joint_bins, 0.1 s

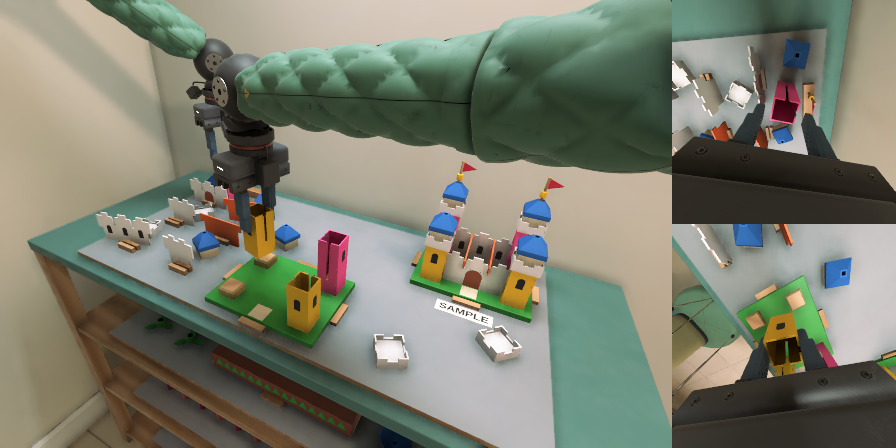R joints 59 35 -88 107 -120 82 -3, 657 -60 146, 1 0 -100, 97 -23 1, 38. L joints 88 30 -124 77 96 -55 120, 881 215 144, 0 0 -100, 96 -28 0, 53. Torso joints 907. Base. Camera 258 -398 441, 78 37 -51, 46 -89 5

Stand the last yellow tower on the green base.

127 128 125 133 126 128 120 83 128 128 128 128 128 128 128 122 128 128 128 128
